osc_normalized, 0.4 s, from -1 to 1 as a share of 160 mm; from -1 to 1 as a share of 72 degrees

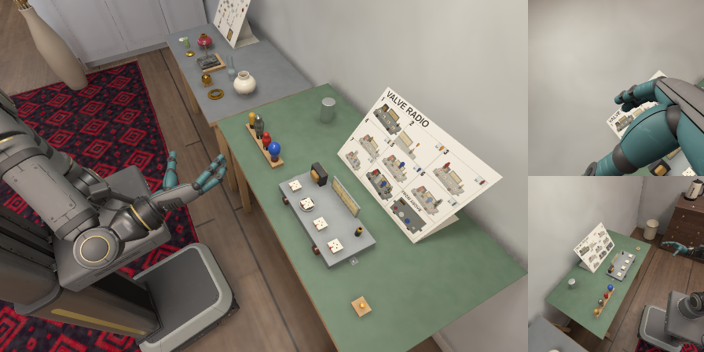R 311 -199 449, 69 72 5, 72 -69 1, 81, tips 13 -10 103, 20 89 104, 5 90 105. Base. Camera 259 -557 835, 28 52 -81, 84 -54 -5

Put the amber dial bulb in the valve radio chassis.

[0.023, 0.049, 0.007, -0.005, 0.001, 0.000, -1.00, 0.000, 0.000, 0.000, 0.000, 0.000, 0.000, 0.000, 0.000, 0.000, 0.516, -0.494, -0.040]
